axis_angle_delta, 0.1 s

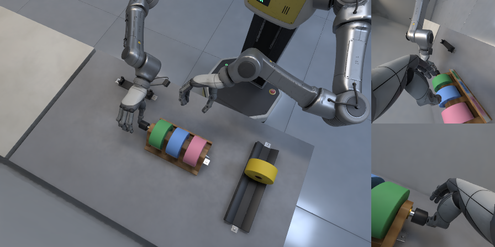R 819 -167 883, 50 25 -83, 85 4 53, 48, tips 13 18 134, 25 82 135, 6 83 135, -12 83 131. L 652 -4 985, 55 7 -83, -15 99 -2, 56, tips 13 -15 134, 25 -87 136, 6 -87 135, -12 -88 131. Base. Camera 985 186 1734, -31 -22 -92, -59 81 1

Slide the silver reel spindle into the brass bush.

right position: -0.3 1.9 0.1; rotation: 0.94 0.18 -0.29 0.6; gripper: 4.7; thumb: 0.0 0.1 0.0; ring: 0.1 -0.1 0.0
left position: 0.0 0.1 0.0; gripper: 5.6; thumb: 0.0 0.0 0.0; index: 0.0 0.0 0.0; middle: 0.0 -0.1 0.0; ring: 0.0 0.0 0.0
base: 0.0 0.0 0.0
